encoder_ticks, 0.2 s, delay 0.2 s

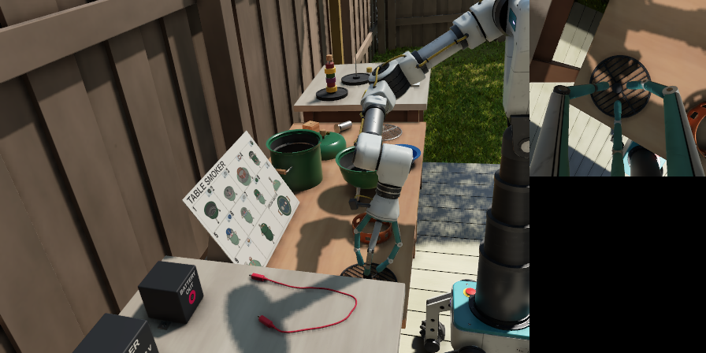R joints 62 -7 -99 81 -131 66 11, 373 297 767, 21 27 -94, -6 -96 -29, 39, tips 0 -26 199, 22 13 199, -22 13 199. Torso joints 421. Base. Camera 224 1245 1578, 34 -81 -47, -94 -32 -14
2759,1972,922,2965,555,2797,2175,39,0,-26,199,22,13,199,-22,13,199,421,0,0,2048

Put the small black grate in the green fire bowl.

2740,1961,913,2922,547,2770,2158,0,0,-7,194,0,0,192,0,0,192,421,0,0,2048
